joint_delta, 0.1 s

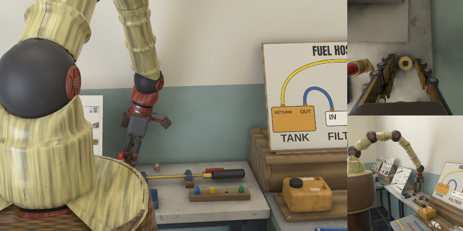R joints 14 52 26 72 25 37 -127, 663 -79 28, -1 27 -96, 100 4 0, 41. Torso joints 413. Camera -774 -200 748, 93 -1 -36, -2 -100 -1

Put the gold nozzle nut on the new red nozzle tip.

R500501499499499502501460
